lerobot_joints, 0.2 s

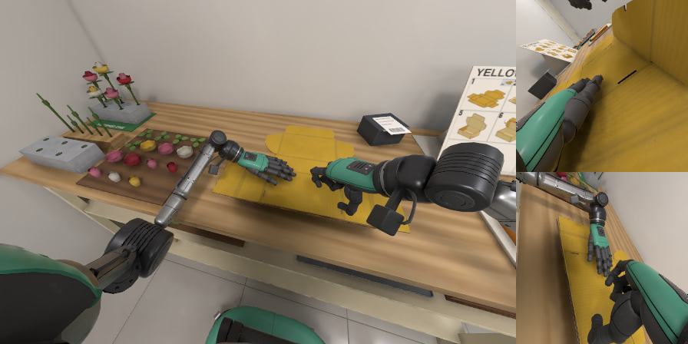R joints 50 55 -45 137 57 -68 18, 411 -70 938, 12 7 -99, 65 75 13, 32, tips 15 15 108, 16 79 109, 6 44 74, -10 40 66, -22 39 60. L joints 38 18 -14 76 76 -88 -75, 536 110 798, 3 -30 -95, -3 95 -30, 30, tips 56 -104 74, 27 -143 97, 4 -154 101, -17 -144 98, -40 -123 85. Torso joints 224. Base. Camera 146 21 1274, 66 19 -72, 24 -97 -4
{"right_j1.pos": 49.6, "right_j2.pos": 55.2, "right_j3.pos": -44.6, "right_j4.pos": 136.7, "right_j5.pos": 57.1, "right_j6.pos": -68.1, "right_j7.pos": 18.5, "right_grip.pos": 33, "right_thumb_x.pos": 15.4, "right_thumb_y.pos": 14.6, "right_thumb_z.pos": 108.2, "right_index_x.pos": 15.5, "right_index_y.pos": 79.4, "right_index_z.pos": 108.9, "right_middle_x.pos": 5.8, "right_middle_y.pos": 44.0, "right_middle_z.pos": 74.1, "right_ring_x.pos": -9.9, "right_ring_y.pos": 40.0, "right_ring_z.pos": 66.1, "right_little_x.pos": -21.6, "right_little_y.pos": 39.0, "right_little_z.pos": 60.0, "left_j1.pos": 38.5, "left_j2.pos": 17.9, "left_j3.pos": -13.7, "left_j4.pos": 75.6, "left_j5.pos": 75.6, "left_j6.pos": -87.7, "left_j7.pos": -75.2, "left_grip.pos": 31, "left_thumb_x.pos": 56.0, "left_thumb_y.pos": -103.8, "left_thumb_z.pos": 74.4, "left_index_x.pos": 26.8, "left_index_y.pos": -143.2, "left_index_z.pos": 97.0, "left_middle_x.pos": 3.9, "left_middle_y.pos": -153.9, "left_middle_z.pos": 101.1, "left_ring_x.pos": -17.2, "left_ring_y.pos": -144.3, "left_ring_z.pos": 98.2, "left_little_x.pos": -40.3, "left_little_y.pos": -123.1, "left_little_z.pos": 85.1, "t1.pos": 223.6, "forward.pos": 0.0, "left.pos": 0.0, "turn_left.pos": 0.0}

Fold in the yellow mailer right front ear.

{"right_j1.pos": 47.6, "right_j2.pos": 60.3, "right_j3.pos": -42.6, "right_j4.pos": 137.3, "right_j5.pos": 62.7, "right_j6.pos": -64.2, "right_j7.pos": 11.9, "right_grip.pos": 44, "right_thumb_x.pos": 15.4, "right_thumb_y.pos": 6.0, "right_thumb_z.pos": 120.9, "right_index_x.pos": 15.5, "right_index_y.pos": 88.6, "right_index_z.pos": 123.1, "right_middle_x.pos": 5.8, "right_middle_y.pos": 44.0, "right_middle_z.pos": 74.2, "right_ring_x.pos": -10.0, "right_ring_y.pos": 40.0, "right_ring_z.pos": 66.1, "right_little_x.pos": -21.4, "right_little_y.pos": 39.0, "right_little_z.pos": 60.1, "left_j1.pos": 39.1, "left_j2.pos": 18.3, "left_j3.pos": -16.4, "left_j4.pos": 75.3, "left_j5.pos": 72.4, "left_j6.pos": -88.4, "left_j7.pos": -74.9, "left_grip.pos": 15, "left_thumb_x.pos": 55.1, "left_thumb_y.pos": -103.1, "left_thumb_z.pos": 75.2, "left_index_x.pos": 32.8, "left_index_y.pos": -133.3, "left_index_z.pos": 106.2, "left_middle_x.pos": 10.1, "left_middle_y.pos": -134.0, "left_middle_z.pos": 118.2, "left_ring_x.pos": -20.0, "left_ring_y.pos": -138.5, "left_ring_z.pos": 103.9, "left_little_x.pos": -40.4, "left_little_y.pos": -123.0, "left_little_z.pos": 85.2, "t1.pos": 222.9, "forward.pos": 0.1, "left.pos": 0.0, "turn_left.pos": 0.0}
